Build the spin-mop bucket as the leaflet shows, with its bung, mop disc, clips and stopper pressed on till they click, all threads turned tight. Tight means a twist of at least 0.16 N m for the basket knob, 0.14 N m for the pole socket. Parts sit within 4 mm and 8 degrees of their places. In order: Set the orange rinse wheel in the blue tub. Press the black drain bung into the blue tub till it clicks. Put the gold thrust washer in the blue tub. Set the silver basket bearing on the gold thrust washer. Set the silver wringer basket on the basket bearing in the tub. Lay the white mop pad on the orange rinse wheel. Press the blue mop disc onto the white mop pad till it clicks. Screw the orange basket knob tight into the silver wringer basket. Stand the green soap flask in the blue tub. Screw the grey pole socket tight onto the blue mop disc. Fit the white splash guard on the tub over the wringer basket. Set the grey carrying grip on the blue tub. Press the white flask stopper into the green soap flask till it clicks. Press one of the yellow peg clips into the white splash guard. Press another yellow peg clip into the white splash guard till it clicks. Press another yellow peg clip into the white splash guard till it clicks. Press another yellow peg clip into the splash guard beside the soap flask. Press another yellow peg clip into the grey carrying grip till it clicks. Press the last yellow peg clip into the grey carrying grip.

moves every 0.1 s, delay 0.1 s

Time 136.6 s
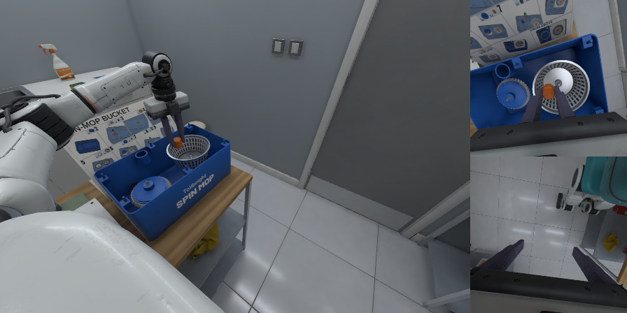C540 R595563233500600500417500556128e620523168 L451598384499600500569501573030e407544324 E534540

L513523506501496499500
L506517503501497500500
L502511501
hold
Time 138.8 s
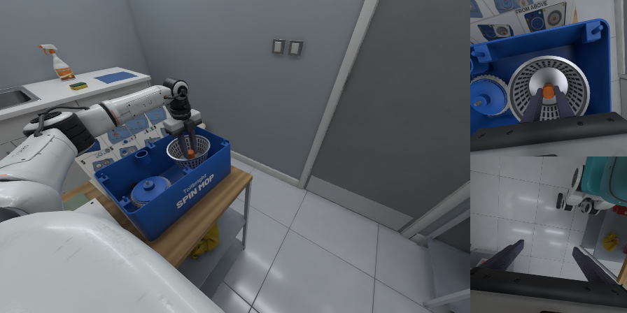C540 R595564233500600500417500556128e620524168 L455612386500600500569500573030e410548325 E534540

L500502500500532500500e499496500
L500502500500545500500
L500502500500551500500
L500502500500552500500
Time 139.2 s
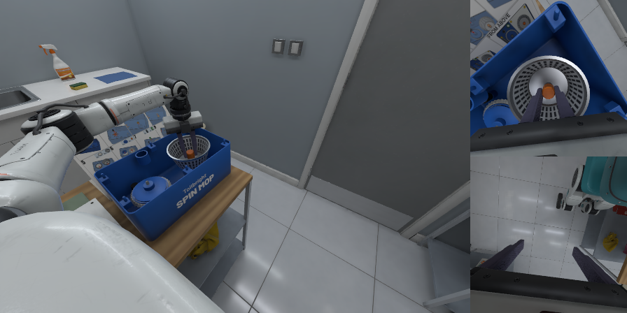C540 R595564233500600500417500556128e620524168 L454612386500600500598500520030e410547325 E534540

L501502500500552500500
L501502500501552500500
L501502500501552500500
L501502500500552500500
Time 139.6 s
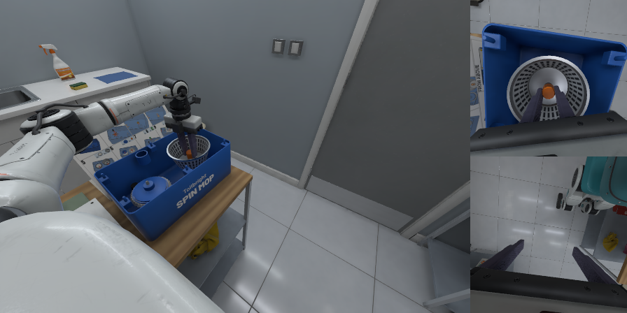C540 R595563233500600500417500556128e620524168 L454612386500600500583500445030e409547325 E534540

L501502500500552500500
L501502500500553500500
L502502500500553500500
L502502500500552500500
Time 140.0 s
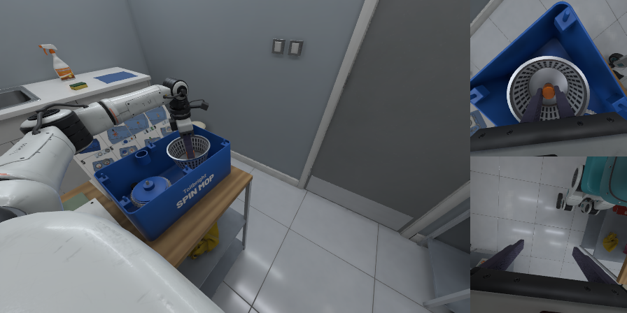C540 R595563233500600500417500556128e620524168 L454612386500600500519500402030e410547325 E534540

L502502500500552500500
L502502499501552500500
L502502499501552500500
L502502499500552500500
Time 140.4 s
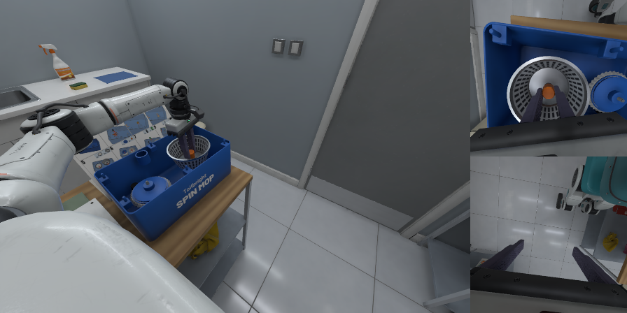C540 R595563233500600500417500556128e620523168 L454612386500600500436500423030e409547325 E534540

L502502499500553500500
L502502499500553500500e499495500
L501502498500552500500
L501501498500552500500
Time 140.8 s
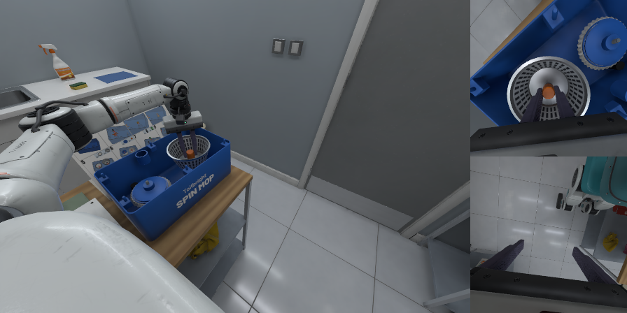C540 R595563233500600500417500556128e620523168 L454611386500600500402500481030e409545325 E534540

L501501498500552500500
L501501498500549500500
L501501498500530500500
L501501498500511500500
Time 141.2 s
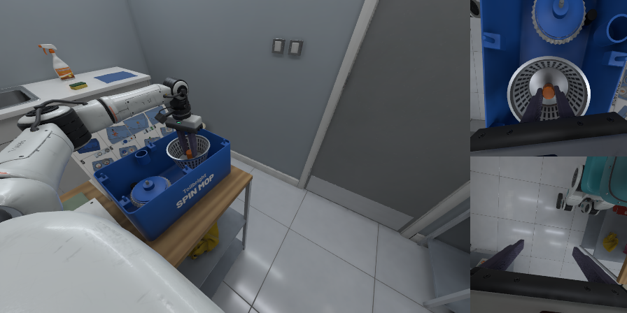C540 R595563233500600500417500556128e620523168 L454611386500600500411500545030e409545325 E534540

hold
hold
L500500500
hold
hold
hold
L500500500500500500512
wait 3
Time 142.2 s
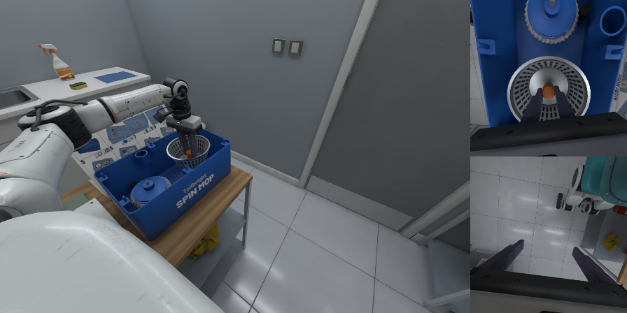C540 R595563233500600500417500556128e620523168 L454611386500600500411500546039e409545325 E534540

hold
hold
L500500500500499500500
L500500499500493500500
L500501498500485500500
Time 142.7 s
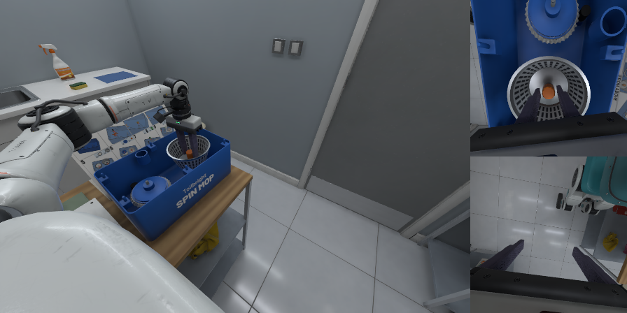C540 R595563233500600500417500556128e620523168 L454612386500600500408500539042e409545325 E534540

L500501498500471500500
L500501499500456500500
L500500500500449500500
L500500500500447500500
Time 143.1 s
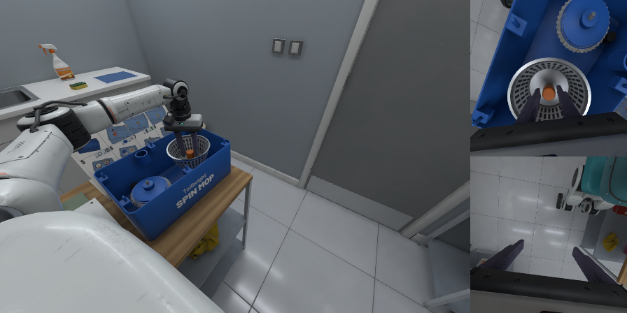C540 R595563233500600500417500556128e620523168 L454612385500600500401500484042e409546325 E534540

L500500500500447499500
L500500500500447499500
L500500500499447500500
L500500500499447500500
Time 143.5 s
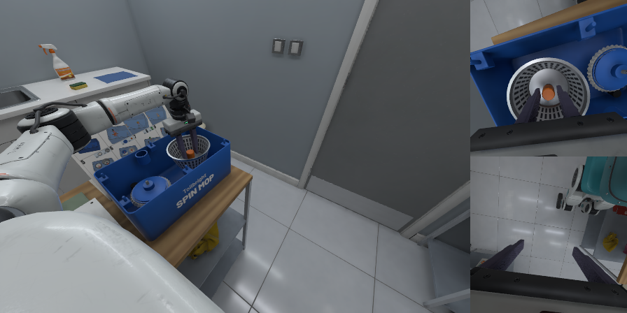C540 R595563233500600500417500556128e620523168 L455612385500600500453500412042e409546325 E534540

L500500500500447500500
L500500500500447500500
L500500500500447500500
L500500500500447500500e499496500
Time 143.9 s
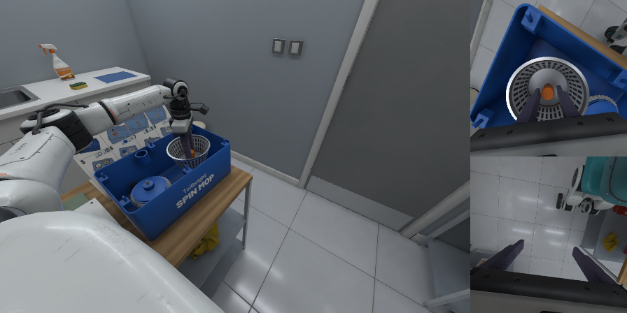C540 R595563233500600500417500556128e620523168 L454612385500600500532500405042e409547325 E534540

L500500500500448500500
L500500500500447500500
L500500500500447500500
L500500500500447500500
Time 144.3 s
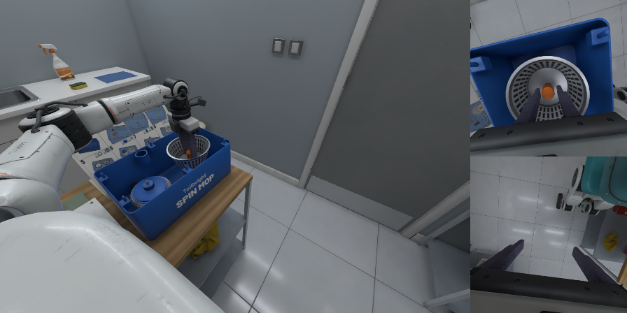C540 R595563233500600500417500556128e620523168 L454612385500600500586500449042e409546325 E534540

L500500500500447500500
L500500500500447500500
L500500500500447500500
L500500500500447500500
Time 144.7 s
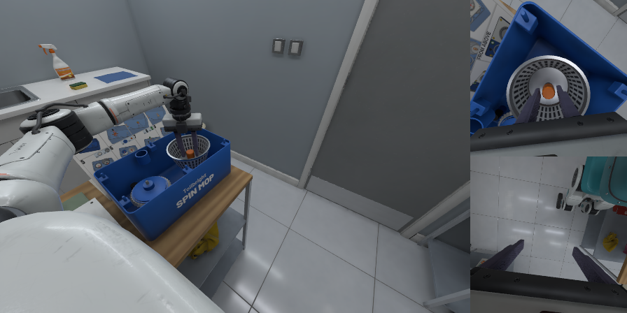C540 R595563233500600500417500556128e620523168 L454612385500600500596500527042e409547325 E534540

L501500500500447500500
L501500500500447500500
L500501500500447500500
L500500500500447500500
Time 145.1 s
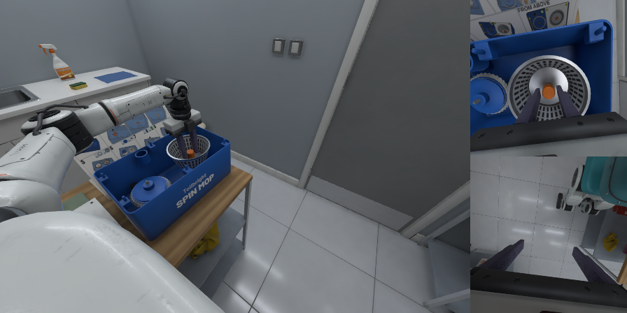C540 R595563233500600500417500556128e620523168 L455612385500600500546500589042e409548325 E534540

L500500500500447500500
L500500500500447500500
L500500500500447500500
L500500500500449500500e500498500
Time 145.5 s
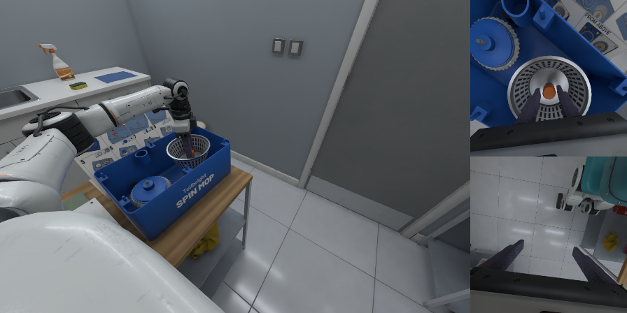C540 R595563233500600500417500556128e620523168 L455612385500600501458499591042e409548325 E534540

L500500500499466500500
L499500500500486499500
hold
hold
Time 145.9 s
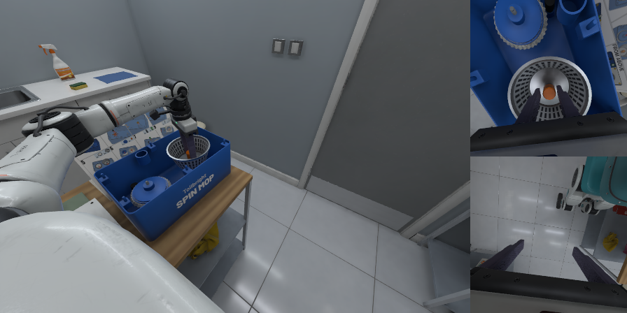C540 R595563233500600500417500556128e620523168 L454612385501600501439500579042e409548325 E534540

L501500500500501500483
hold
L500500500
hold
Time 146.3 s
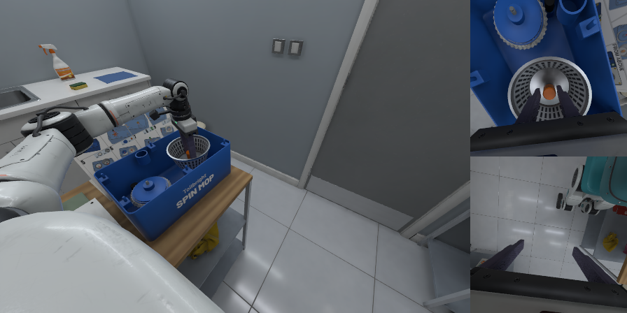C540 R595563233500600500417500556128e620523168 L455612385501600501440500580034e409548325 E534540

hold
hold
hold
L500500499499506500492
L500501499499515500500
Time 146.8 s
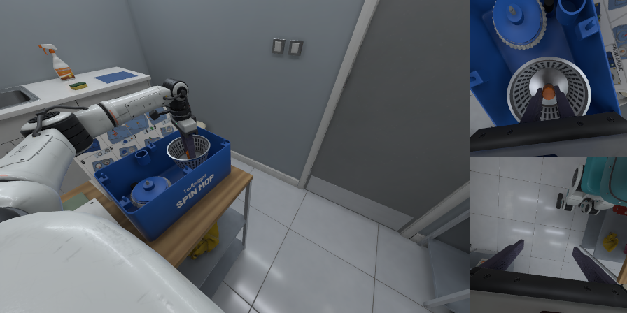C540 R595563233500600500417500556128e620523168 L454612386501600501441500581031e409548325 E534540

L500501499500530500500
L500501499500544500500
L501501499500551501500
L501501499500554501500
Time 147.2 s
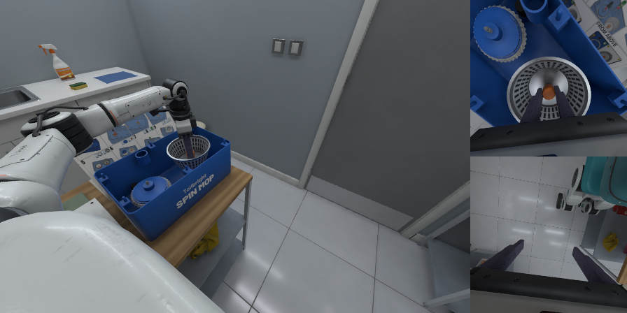C540 R595563233500600500417500556128e620523168 L454612386501600501489499599031e409548325 E534540

L500501499500554500500
L500501499500553500500
L500501499500554501500
L501501499500554500500
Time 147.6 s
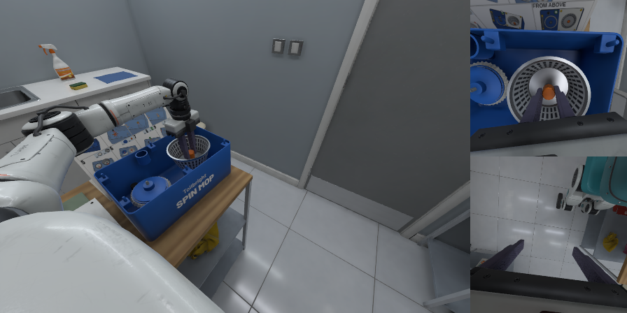C540 R595563233500600500417500556128e620523168 L454612386501600500565499576031e409548325 E534540

L501501499500553500500
L500501499500554500500
L500501499500554500500
L500501499500553500500
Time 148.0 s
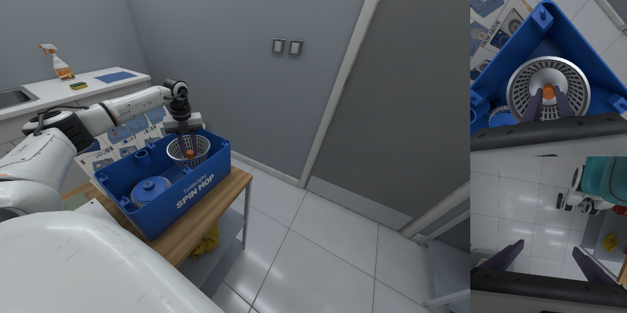C540 R595563233500600500417500556128e620523168 L454612386501600500600499495031e410548325 E534540

L500501499500553500500
L500500499501554500500e498496500
L500500499501554500500
L500500499500554500500
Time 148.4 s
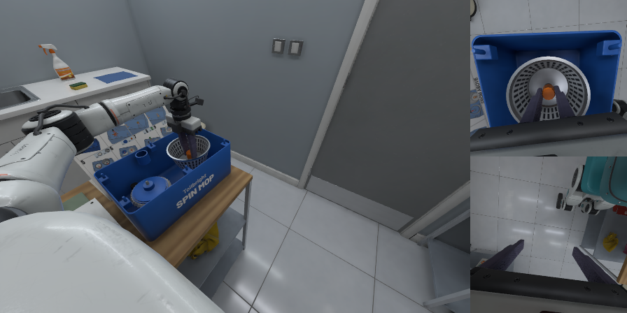C540 R595563233500600500417500556128e620523168 L454612386501600500572500431031e409546325 E534540

L500500499500553501500
L500500499500553500500
L500500499500553500500
L500500499501553500500
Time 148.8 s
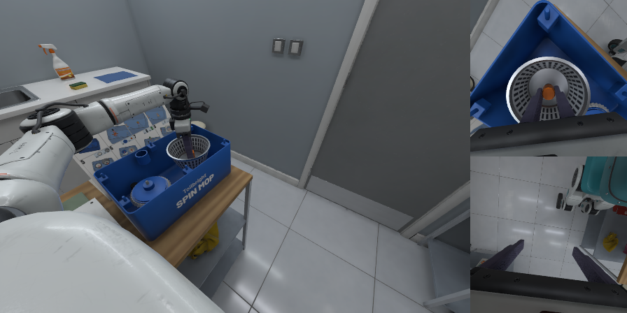C540 R595563233500600500417500556128e620523168 L455612386501600500499500400031e409546325 E534540

L500500499501554500500
L500500499501554500500
L500500499501553500500
L500500499501553500500
